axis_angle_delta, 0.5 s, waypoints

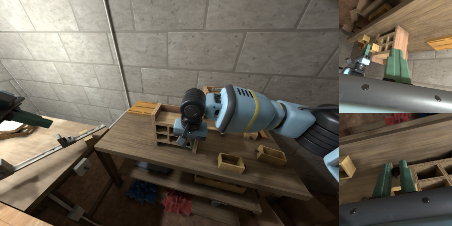R 509 -84 959, 11 -4 -99, 25 97 -1, 15. L 478 373 1106, 26 -66 -71, 93 36 0, 0. Base. Head -1 35. Camera 202 -2 1330, 82 -2 -57, -2 -100 0

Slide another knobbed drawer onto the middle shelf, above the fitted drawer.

right position: 0.9 -0.2 0.1; rotation: -0.23 -0.97 0.01 4.3; gripper: 1.2
left position: 0.0 0.0 0.0
